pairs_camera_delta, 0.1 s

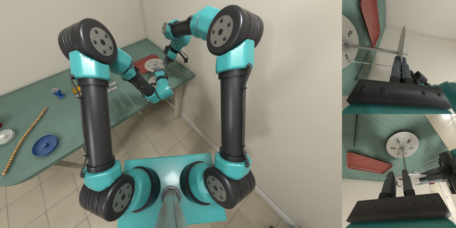R -34 -348 764, -50 40 77, -7 87 -49, 18. L -91 -286 742, -31 -82 48, 0 -51 -86, 1. Camera 664, 0 -50 -86

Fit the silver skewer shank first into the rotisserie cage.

R: position x=+0 y=+0 z=+0 grip=-18 | L: position x=+0 y=+0 z=-1 rotation rx=+0.6 ry=+0.0 rz=+0.0 grip=-1
